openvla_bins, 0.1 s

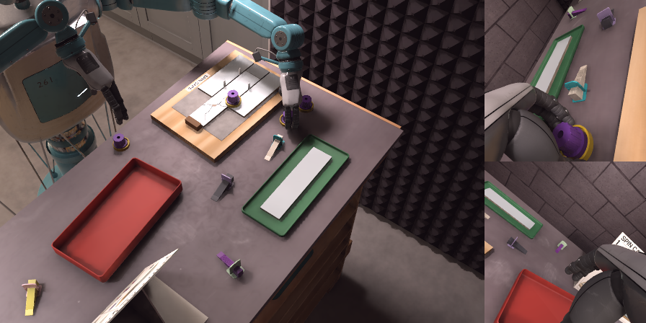R -309 -133 1236, 3 62 79, 69 56 -47, 96, tips 15 -12 123, 21 106 124, 4 106 125. L 129 -122 1500, 4 63 78, -16 -77 62, 43, tips 14 -15 124, 24 -74 126, 7 -73 125. Base. Camera 1130, -3 -62 -79

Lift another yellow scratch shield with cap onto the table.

128 128 128 128 128 128 255 128 128 128 128 128 128 128 128 128 125 119 117 128 128 128 129 128 129 128 128 127 128 128 127 128 128 128 128
